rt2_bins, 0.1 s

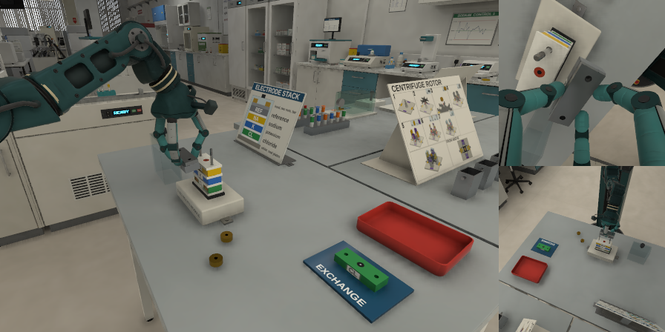R 493 179 144, 0 1 -100, -100 -6 0, 37, tips 0 -32 152, 21 12 150, -21 12 150. Base. Camera 343 -419 385, 44 80 -41, 88 -48 0

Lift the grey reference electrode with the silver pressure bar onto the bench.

0 117 128 114 128 128 128 216 128 128 128 128 128 128 128 128 128 128 128 128
